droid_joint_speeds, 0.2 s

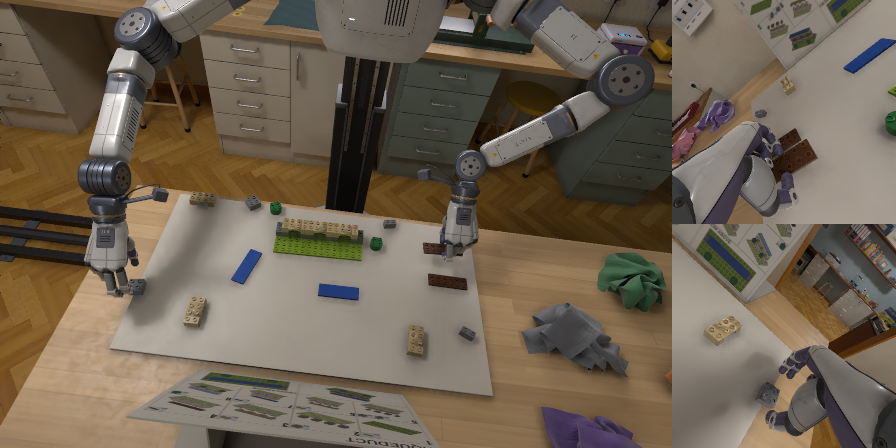R joints 44 54 -63 61 78 -31 -8, 618 -463 66, 0 0 -100, 99 14 0, 56, tips 15 11 124, 24 82 126, 6 82 125, -10 40 66, -22 39 59. L joints 67 55 -121 115 5 -56 106, 433 240 51, 0 0 -100, -100 -3 0, 16, tips 17 -25 107, 18 -68 108, 6 -45 65, -10 -42 57, -21 -41 52. Torso joints 856. Base. Camera 1040 -44 851, -63 1 -78, -9 99 9

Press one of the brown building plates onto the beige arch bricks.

[0.00, 0.01, 0.00, 0.03, -0.02, -0.01, 0.03, 0.41, 0.000, 0.000, 0.000, 0.000, 0.000, 0.000, 0.000, 0.000, 0.000, 0.000, 0.000, 0.000, 0.000, 0.000, 0.000, -0.01, -0.46, 0.12, 0.13, 0.28, -0.48, 0.08, 0.99, 0.000, 0.000, 0.000, 0.000, 0.000, 0.000, 0.000, 0.000, 0.000, 0.000, 0.000, 0.000, 0.000, 0.000, 0.000, -0.004, 0.000, 0.000, 0.00]
